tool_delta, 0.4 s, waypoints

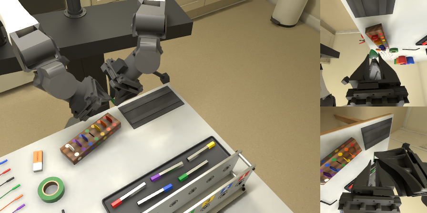R -112 588 529, 71 69 10, 65 -71 28, 14. L -87 600 541, -65 70 -29, 50 11 -86, 26. Camera 709, 5 76 65, 100 -6 0

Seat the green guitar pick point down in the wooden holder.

R505503512500500500500 L500500500500500500499
